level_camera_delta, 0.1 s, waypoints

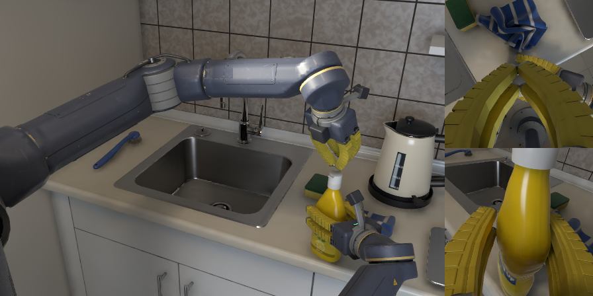R 244 621 874, -32 18 93, 95 0 32, 58. L 262 478 865, 33 90 29, 66 0 -75, 0. Camera 1642, 0 46 89, 100 0 0

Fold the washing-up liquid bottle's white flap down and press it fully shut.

R500500500501500500540 L492473496500500500540
